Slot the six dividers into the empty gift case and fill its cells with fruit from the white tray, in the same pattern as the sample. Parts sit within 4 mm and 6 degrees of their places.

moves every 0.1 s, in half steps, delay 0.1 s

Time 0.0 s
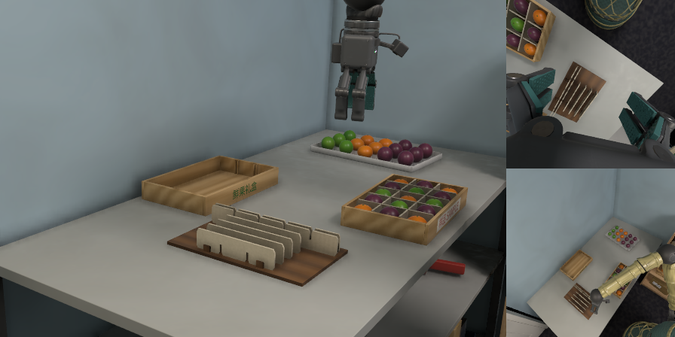C516 R547558545500600500468500405112e644456600

hold
B500500497
B500500489
B500500477
B500500465
R503498504 B500500455
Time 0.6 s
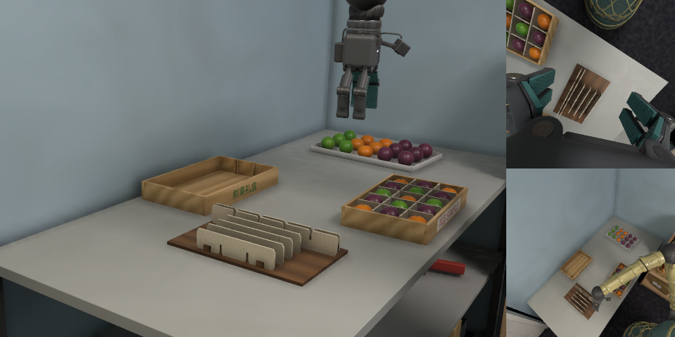C516 R550558552500600501464501407112e648456601

B500500445
R502500501 B500500438
B500500431
B500500425
R502498501 B500500422
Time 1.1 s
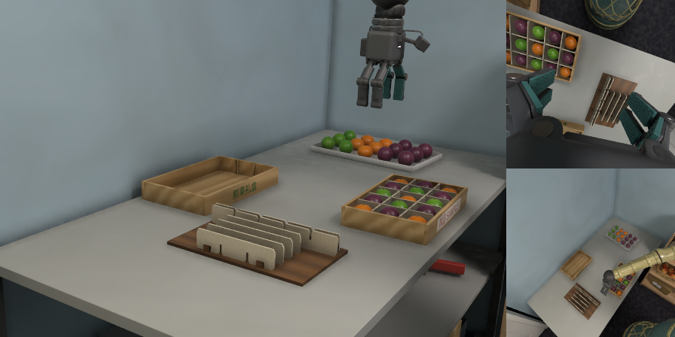C516 R568558583500600500444500417112e673456609

B500500421
B500500421
B500500424
B500500427
B500500433
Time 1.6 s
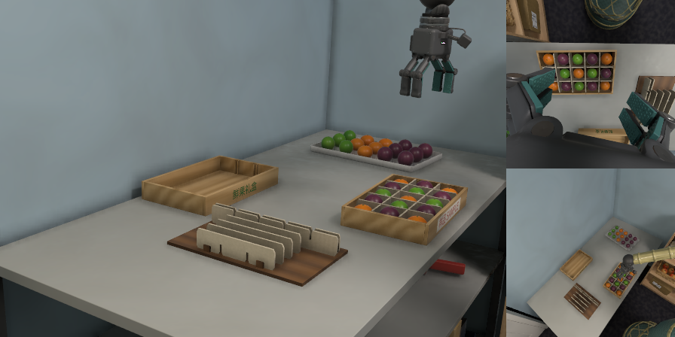C516 R602558615500600500422500437112e710456610

B500500440
B500500448
R496500498 B500500458
B500500468
R496500498 B500500479
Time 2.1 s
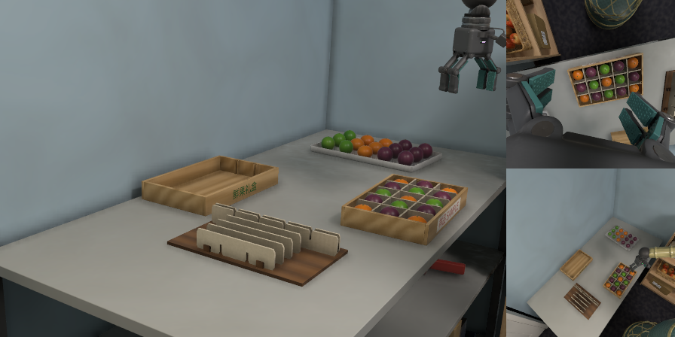C516 R629558631500600500412500453112e736456604

B500500491
R496500498 B506500496
B518500495
B532500492
B544500488
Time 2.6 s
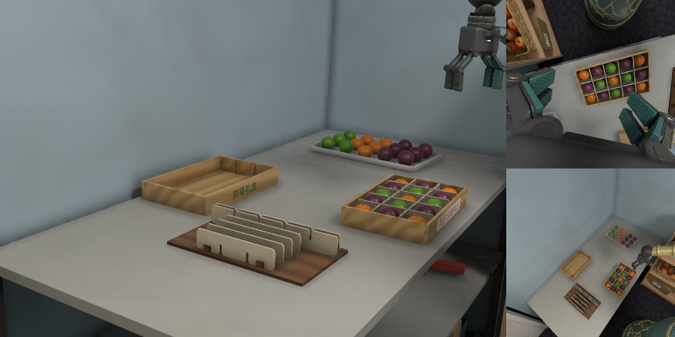C516 R632557636500600501410500456112e739456604

B553499485
B559499483
B563499483
B561499484
B556499485
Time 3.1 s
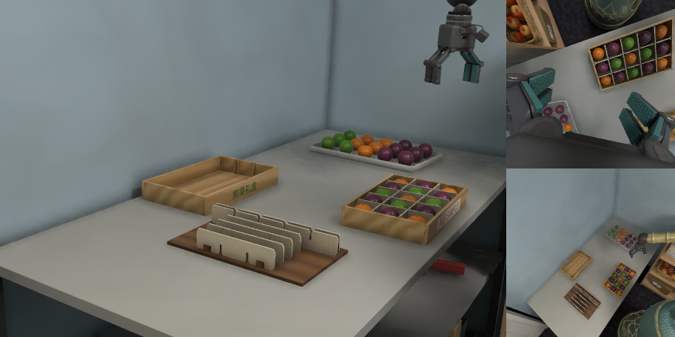C516 R628558668500600500408500462112e734456628

B549499487
B538500490
B524500494
B511500497
B503500504
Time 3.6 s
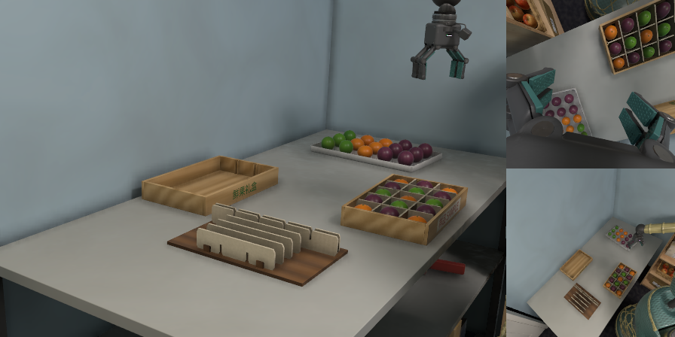C516 R626558689500600500406500465112e730456647

B500500515
B499500526
R495502502 B500500537
R496500498 B500500547
B500500556
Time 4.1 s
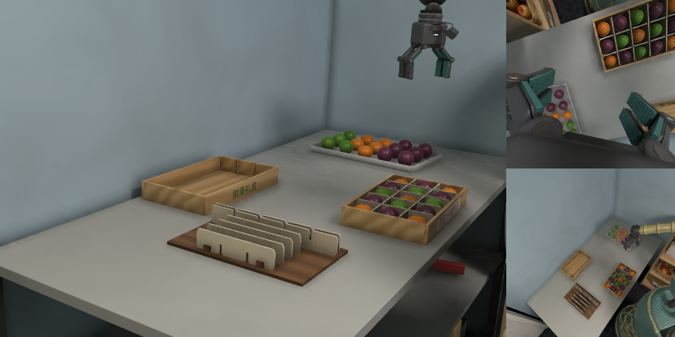C516 R613558684500600500410500457112e722456651

R496500498 B500500563
B501500569
B501500573
B501500577
B501500580
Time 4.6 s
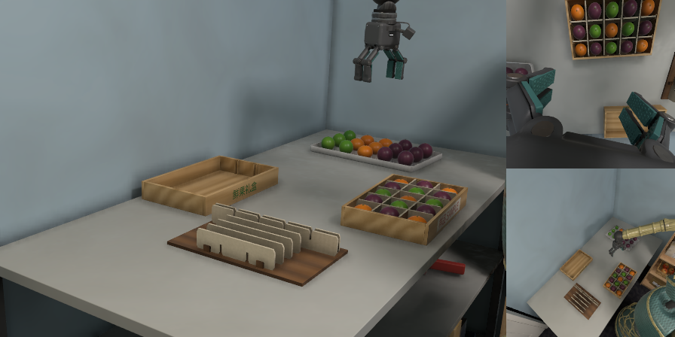C516 R578558665500600500423500436112e693456660

R499500497 B501500581
B501500580
B501500576
B501500572
B501500568
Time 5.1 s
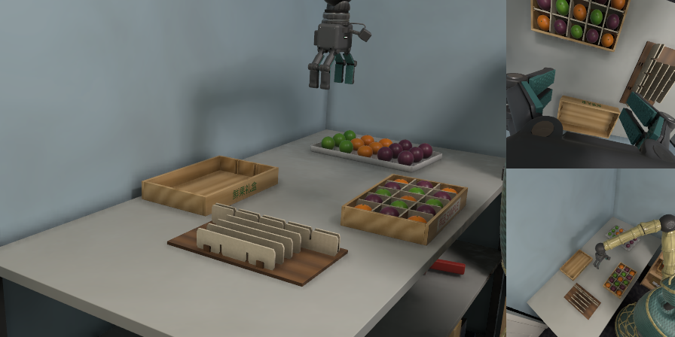C516 R547558636500600500443501418112e656456661

B501500560
R502498501 B501500553
B501500543
B501500532
R502500501 B500500522
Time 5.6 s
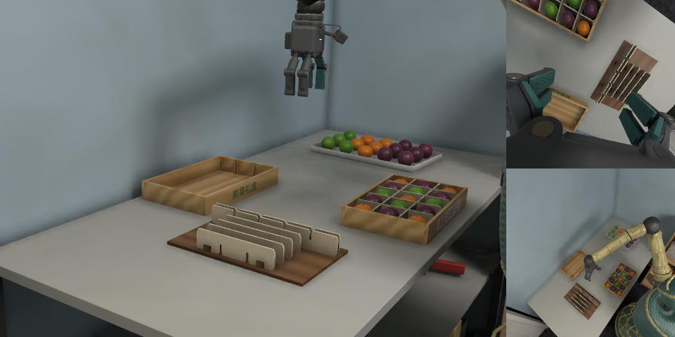C516 R528558605500600501463501407112e629456655

B500500512
R503500504
R501500503
hold
hold
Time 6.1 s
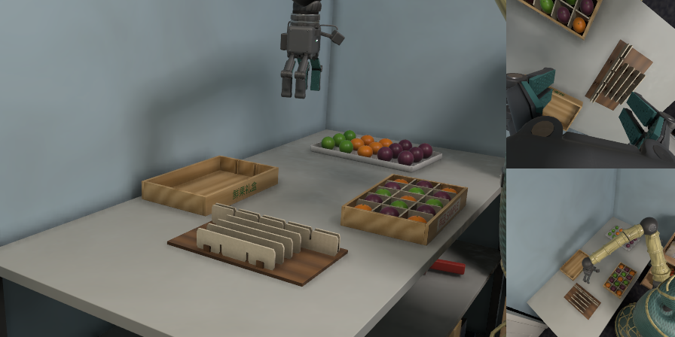C516 R526558602500600500465500406112e625456653

hold
R501500498
R503502493
R506506483498500499500e499492484
R509508471e496488471
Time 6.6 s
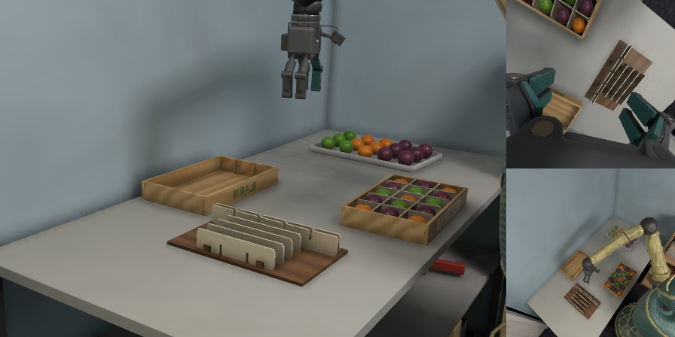C516 R526558601500600500465500406112e625455653

R513512459499498497500e494484462
R517518450497498496500e492482452
R519522445497500496500e494478444
R524526440497502496500e495476436
R527530438495502496500e495476427
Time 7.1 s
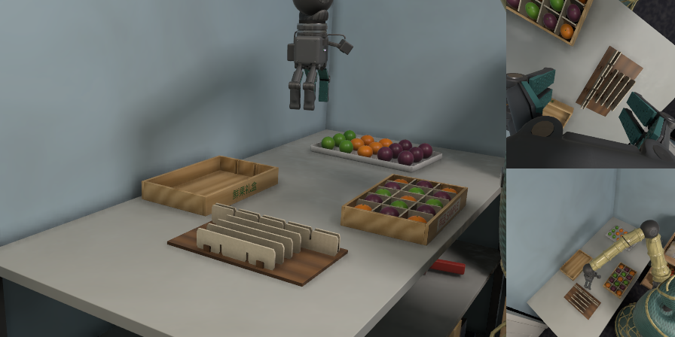C516 R531563589503600498466499406112e623451642

R527534438e495476422
R529536439496504498500e497476417
R533540440497506496500e498480411
R532542447499508497500e499482409
R530544455500510500500e501486410
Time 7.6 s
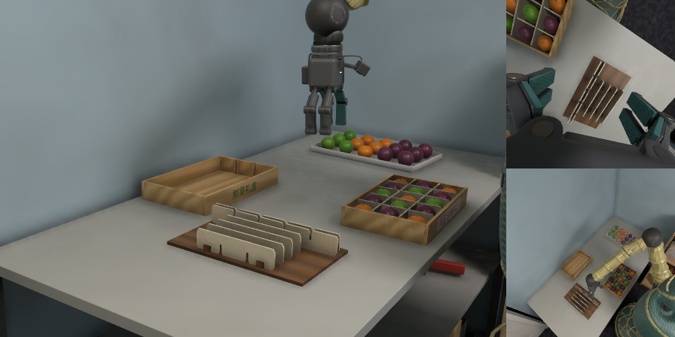C516 R539573572506600496462498407112e622445620

R527544462500510500500e502488408
R526542468500512500500e503494410
R523540475502512501500e505496414
R519540483503512504500e505500420
R516536490505512504500e504500427
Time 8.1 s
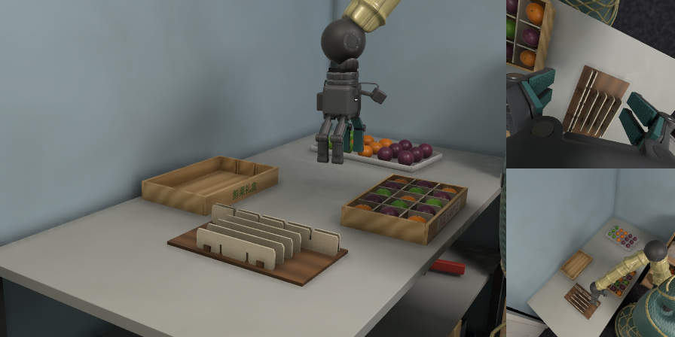C516 R545585563505600496453499412112e623442595

R514532493505510504500e505502434
R511526496503508504500e505504443
R510522498503508504500e505506452
R506516501503508504500e504504464
R505512503e501504474
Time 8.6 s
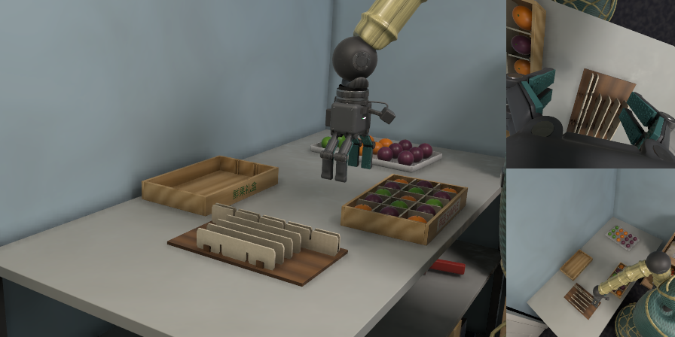C516 R549593562501600499445500417112e624443578

R504506502502502501500e501502485
Re501500494
hold
hold
R502508496500500500490
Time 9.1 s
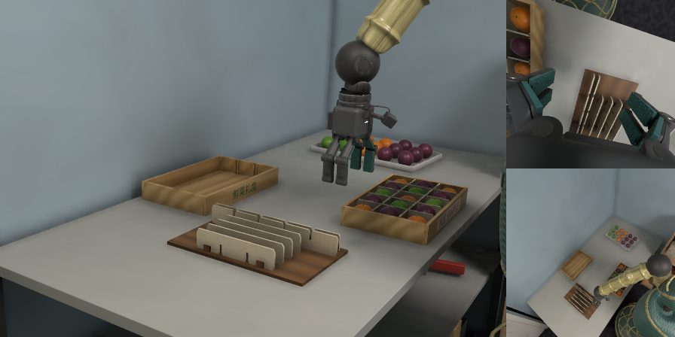C516 R549594562500600500444500417112e624443574

R505518494500500500461e485506513
R510534487e469510527
R514548485500498500460e457514530
R517558479500498500469e450520525
R519558478500498500463e448524522
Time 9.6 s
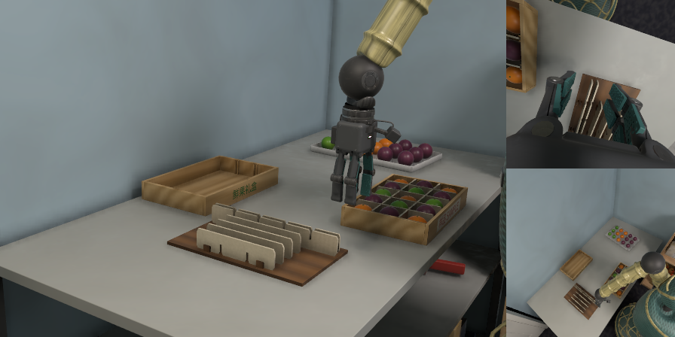C516 R551602560500600500444500417049e618445578

R516550481e457522517
R510536487498498499491e467518513
R509522491e481510507
R504510495e491504500
Re496500498
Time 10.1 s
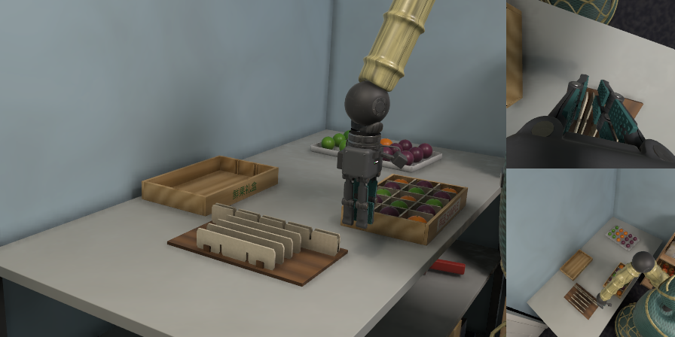C516 R554613556500600500445500416020e608451582

hold
R500500500
hold
hold
hold
Re494502522
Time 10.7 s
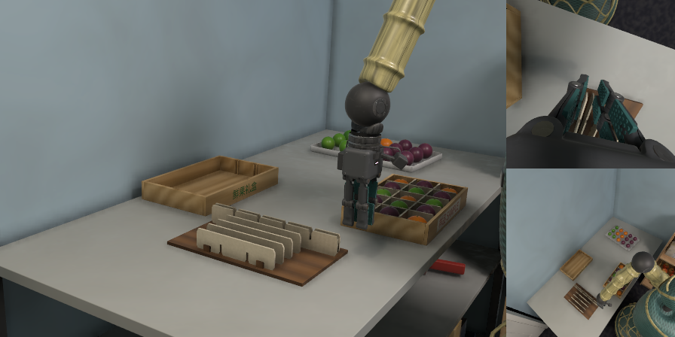C516 R555613556500600500445500416020e607451581

Re486504544
R500500500e483506554
Re481508555
R501500498e480510557
Re479514559
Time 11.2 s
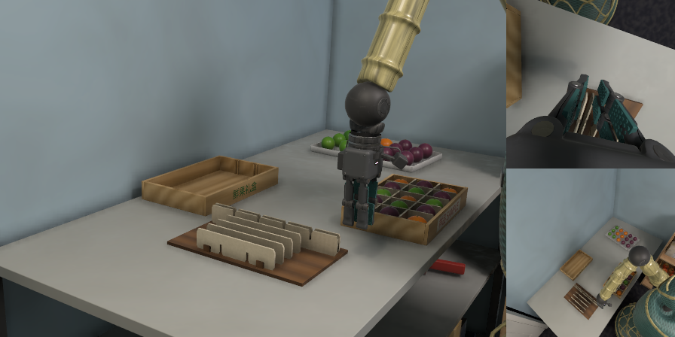C516 R555613556500600500445500416020e604452592

Re480516561
R500502500e479518559
R501508498e478518541
R499518497e479518517
R496532498e474520494
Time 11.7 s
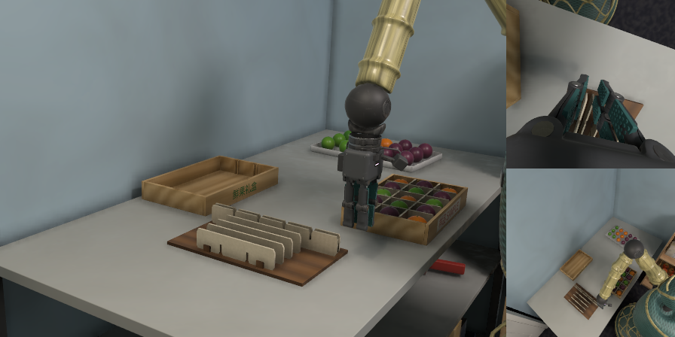C516 R555614556500600500445500416020e598456606

R496542500e471520477
R498546499e470520470
R500542500
R494530504
R487520509
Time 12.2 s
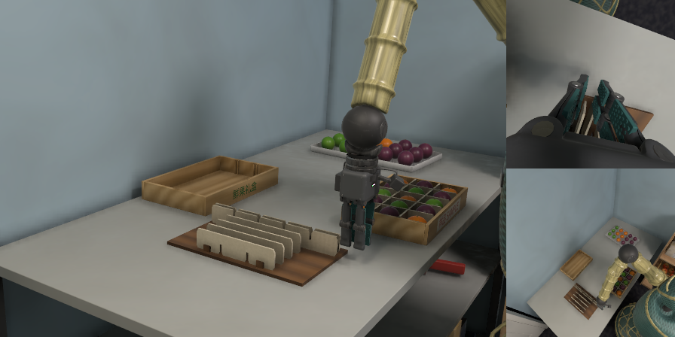C516 R554625556500600500445500416020e591462601

R481508511
R480502515
R480500515
R481500513
R479500512
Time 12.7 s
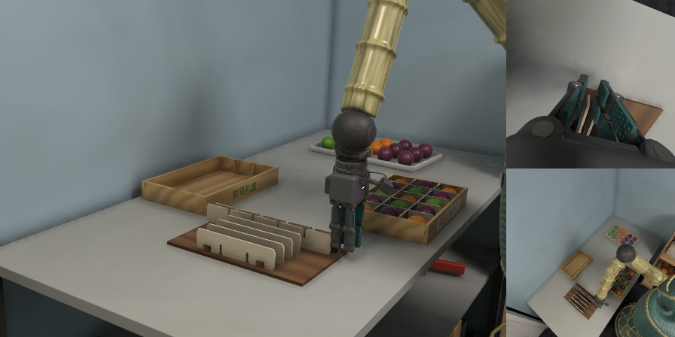C516 R549627559500600500445500416020e588465603

R481500513
R487500509
R490500506
hold
hold
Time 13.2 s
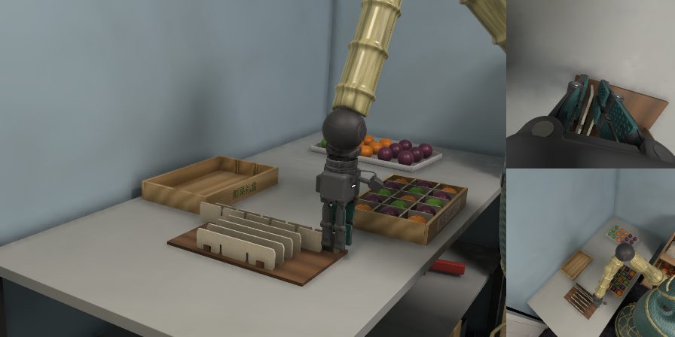C516 R545627562500600500445500416020e586466606

hold
R494498504
R487498509
R481500513e493510523
R478500514
R477500516
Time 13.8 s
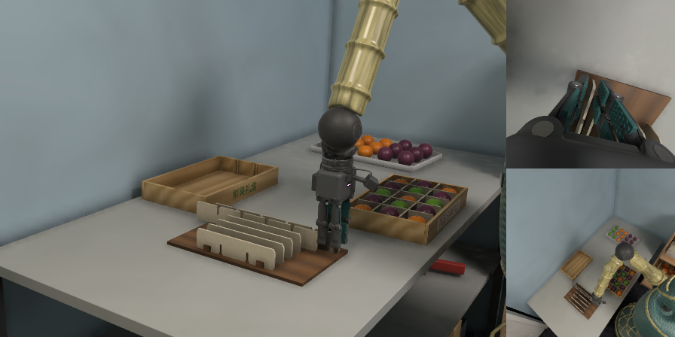C516 R542627563500600500445500416020e586467609

R477500516
R476500513
R478500514
R477498516
R478498514
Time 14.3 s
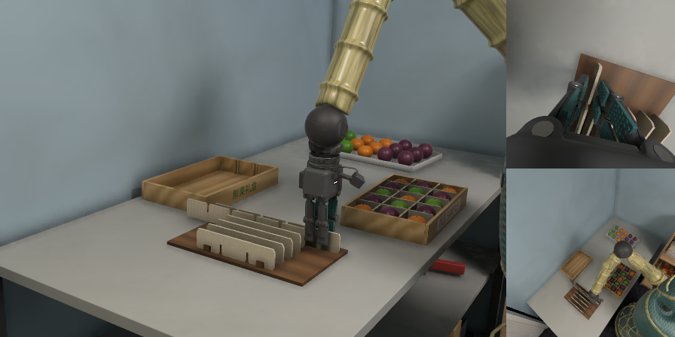C516 R536627567500600500445500416020e584470614

R484500510
R490500506
R494500504
hold
hold
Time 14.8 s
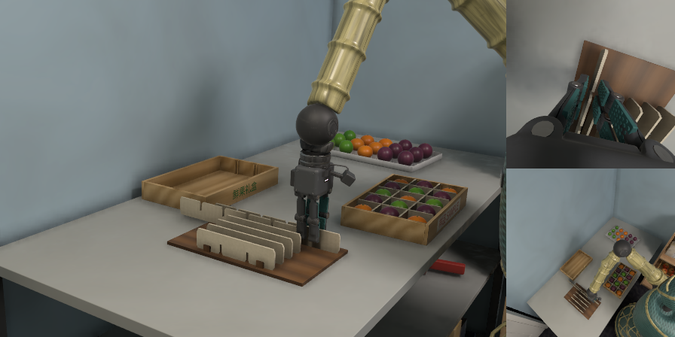C516 R532627570500600500445500416020e583471617

hold
R500498500500500500480
hold
hold
hold
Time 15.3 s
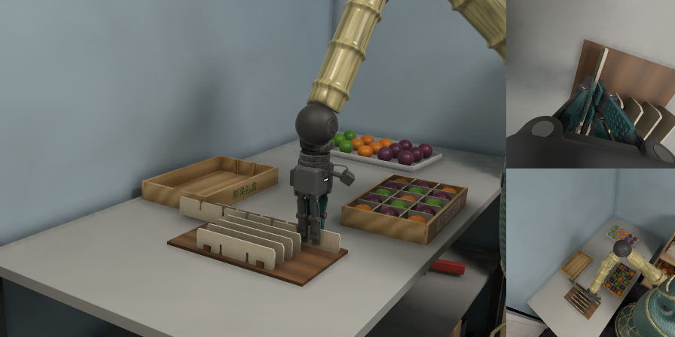C516 R532626570500600500445500416003e583471617

hold
hold
R500490500
R501478498e513490515
R501454498e525480523
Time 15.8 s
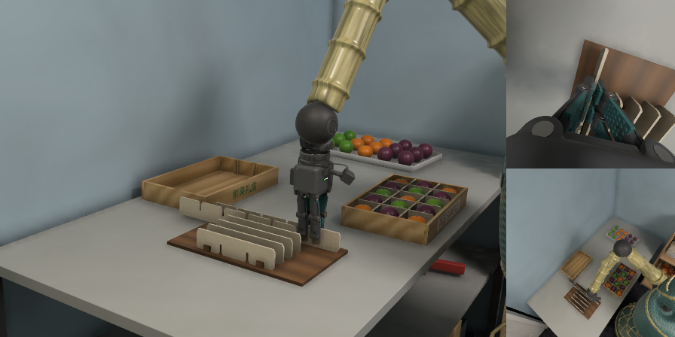C516 R532625570500600500445500416003e584471617

R497438501e535472528
R488430512500506500500e540472532
R474434527500516500500e536478535
R456452546500526500500e520492532
R443476559500532500500
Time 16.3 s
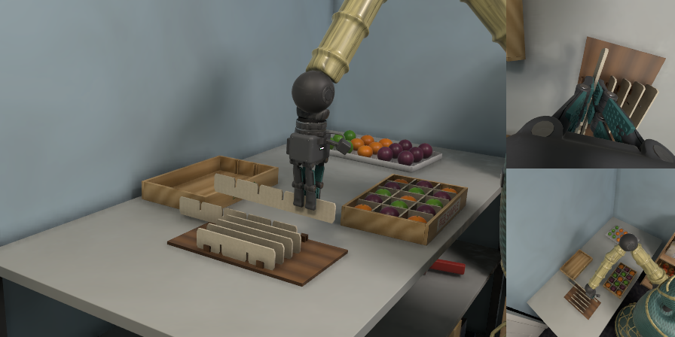C516 R528609574500600500439500421003e592465624

R436492565500536500500
R438498566500538500500
R438500566502538501500e485518513
R438502566502536501500
R438502566502536501500
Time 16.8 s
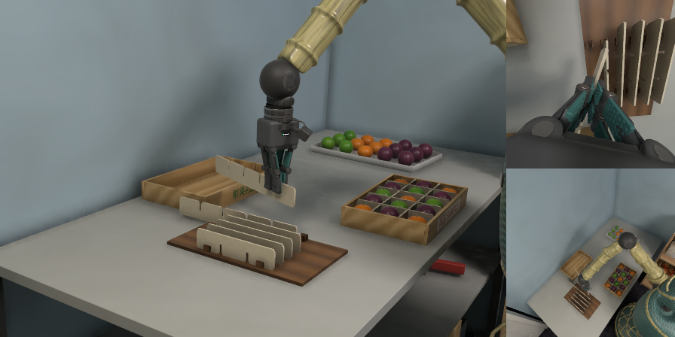C516 R512607591500600500416500446003e591468630

R437500567502536501500
R439500564502536501500e479522508
R436500565502538501500e478526509
R437502567502538501500
R436500565501536503500
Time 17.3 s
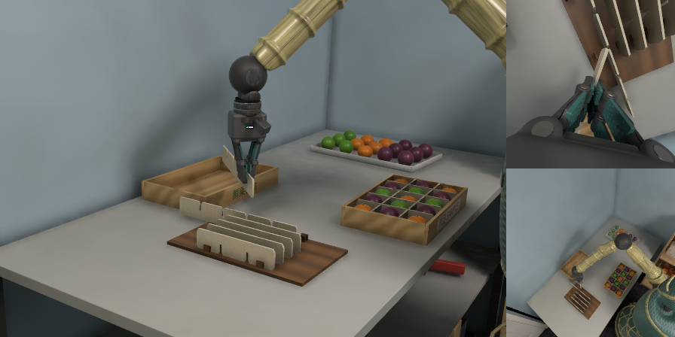C516 R494607609501600500402501478003e585474633

R439500564502536501500
R439500564502536501500e472532507
R439500564500536500500
R437500567501538503500
R438500566501538503500
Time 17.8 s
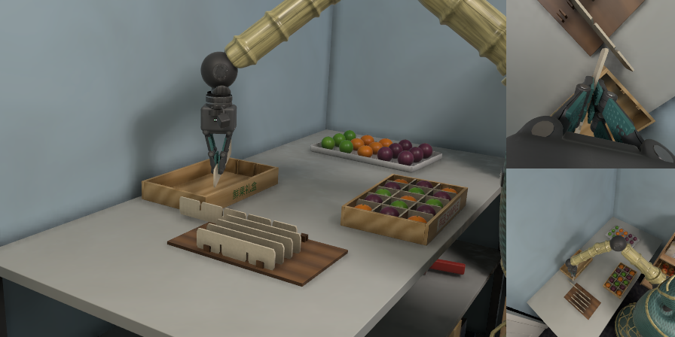C516 R478607627501600499401501512003e578483635

R438500566502536501500
R439502564502536501500e468552507
R442504561502534501500
R448506553502530501500
R458510542502524501500
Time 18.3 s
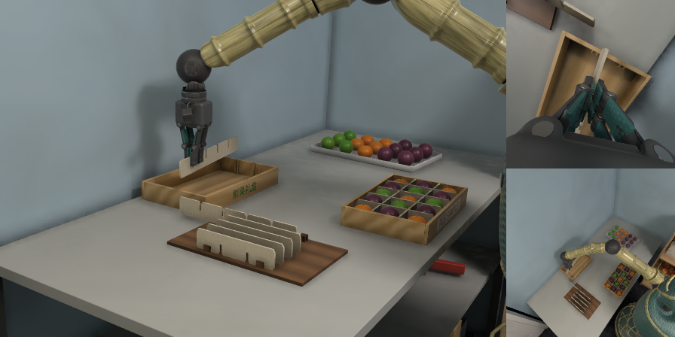C516 R461607644501600500410501544003e570496637

R468516531501518503500
R478520523499512502500
R490516513500508500500
R496510505
R500504500
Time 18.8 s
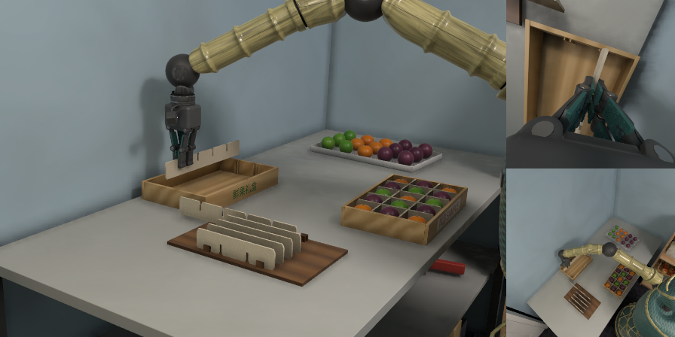C516 R455612651500600500417501555003e564506637

hold
hold
R499508502
R499514502
R499518502
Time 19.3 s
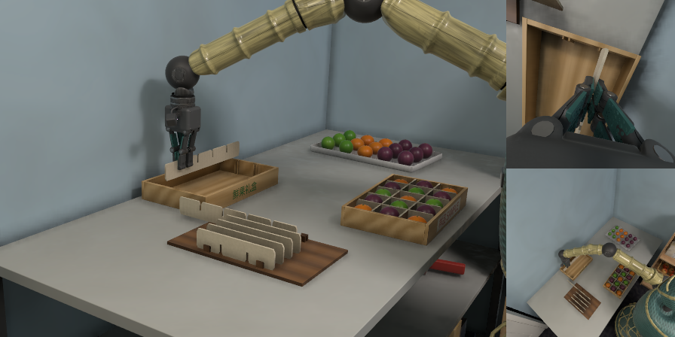C516 R455613651500600500417500555003e564507637

R497514501
R498512499
R500512500
R502512501
R502512501
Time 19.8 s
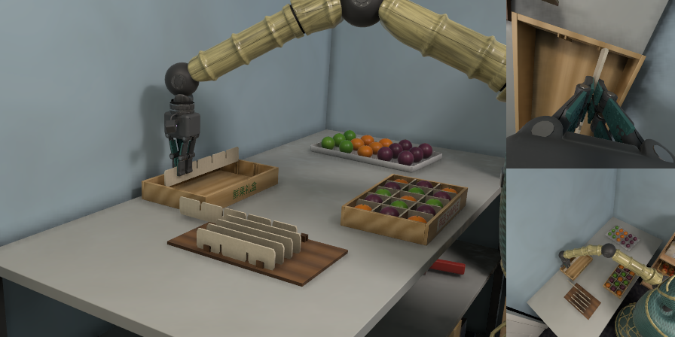C516 R454617651500600500417500555003e562509637

R501516498
R501522498
R500526500
R500524500
R500524500
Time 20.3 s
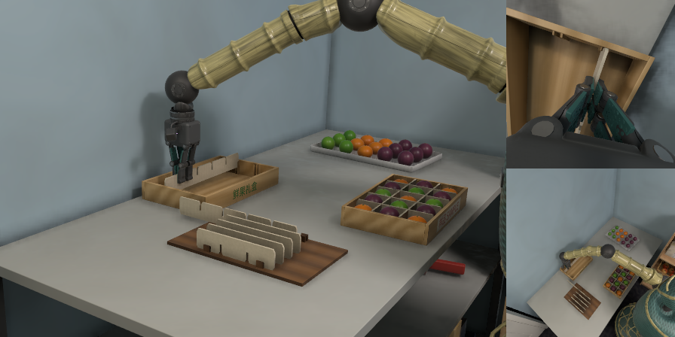C516 R454623651501600500417501555003e561512637

R500524500e498512508
R500518500
R500512500
hold
hold
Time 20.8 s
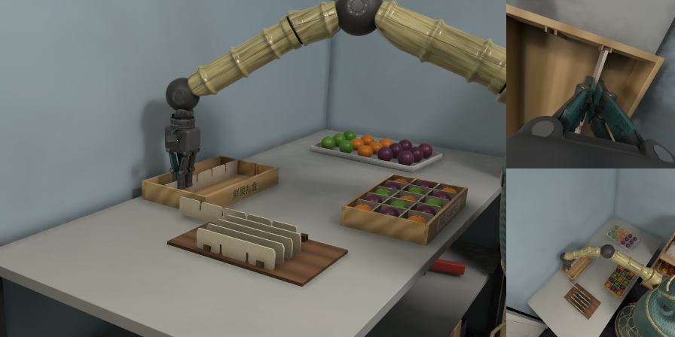C516 R454626652500600499417500555003e561515639

R498500499500500500500
hold
hold
hold
R500500500500500500514
hold
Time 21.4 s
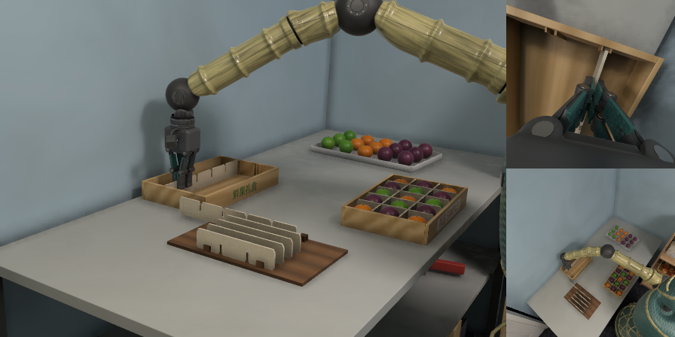C516 R454626651500600499417500555003e561514639

hold
hold
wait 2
R501492498
R502482496503500499500
R502458496
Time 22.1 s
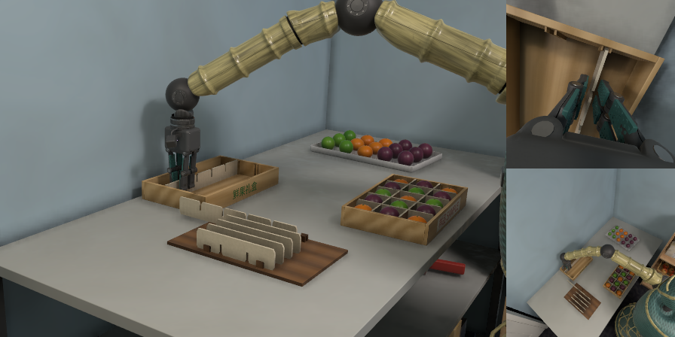C516 R454627652500600499417500555020e561514639

R504440491500496500500
R515432478500486500500
R526438464500474500500
R532454451500466500500e529444499
R536474448500464500500e527454504
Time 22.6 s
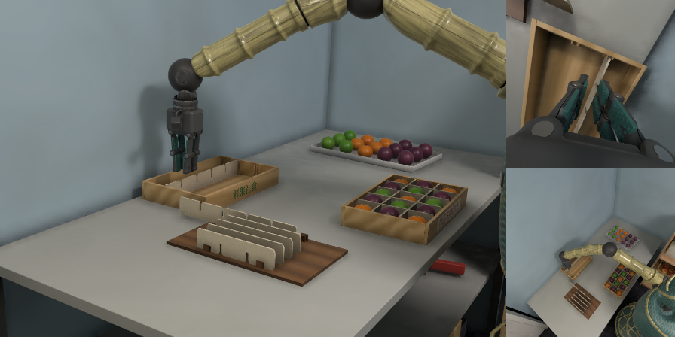C516 R457612647500600500411499546020e565502636

R539490446499464497500
R539496446499462497500
R537498445500462500500
R537500445500462500500
R537500446498464499500
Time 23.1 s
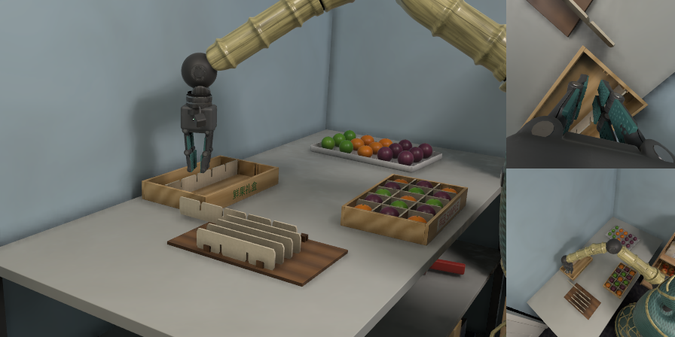C516 R467609633500600501401499513020e572491635

R537500446498464499500
R537498445498464499500e516480503
R539498446501464498500e515482505
R538498447500462500500e514482502
R537500446498464499500e513482500
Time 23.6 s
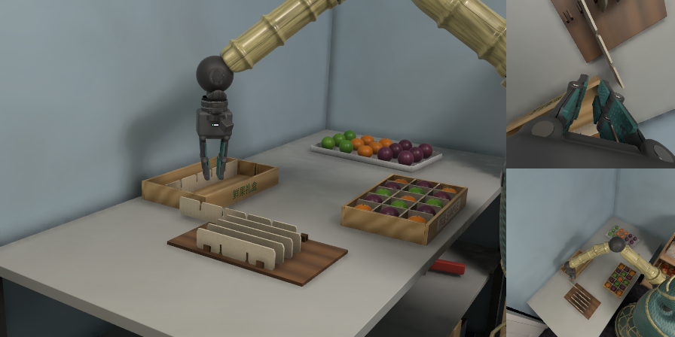C516 R478609618500600500402500479020e576485635

R537500446498464499500e512486499
R537500446500464500500e512486499
R539500446500462500500
R539498446501462498500
R537500446499464497500
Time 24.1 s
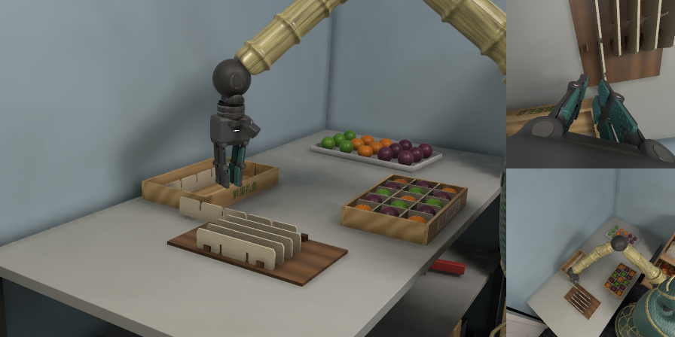C516 R488609604499600500415499447020e580480634

R537502446498464499500
R536504448500466500500
R534506452500468500500e503498499
R528512460498474499500
R520516472498480499500
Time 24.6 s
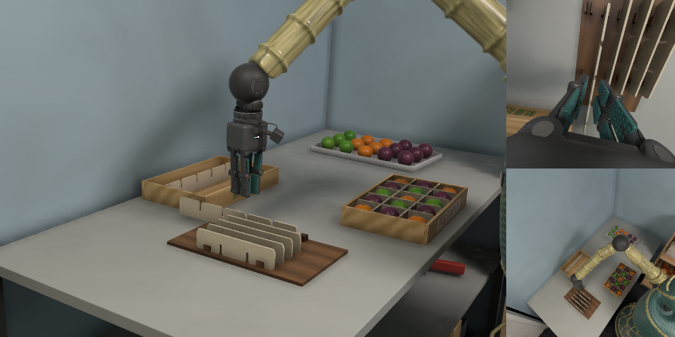C516 R497609590500600501437500422020e581478632

R511514485500488500500
R504510491
hold
hold
hold
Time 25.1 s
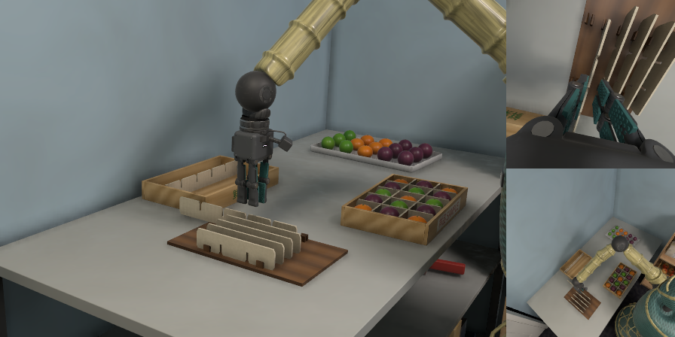C516 R500613586500600500445500417020e580479632

hold
R500500500
hold
R500502500
R500508500
R502520501
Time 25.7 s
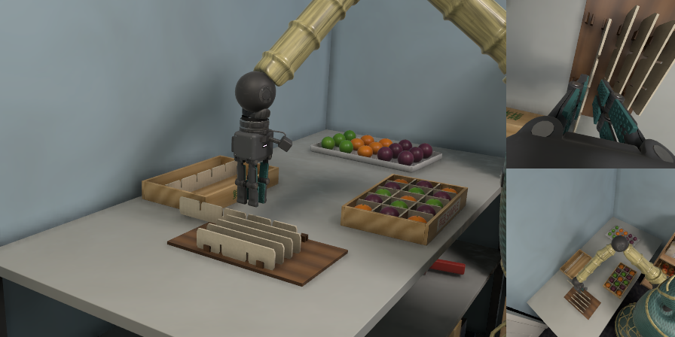C516 R500613586500600500445500417020e580479632

R501534503
R501544503
R500544500e478524500
R501538498e482522500
R500526500e488514497
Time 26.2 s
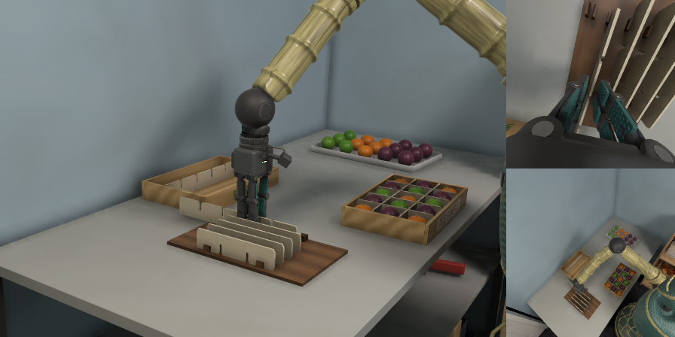C516 R500623586500600500445500417020e576483631

R501516498
hold
hold
hold
hold
R500500500500500500480
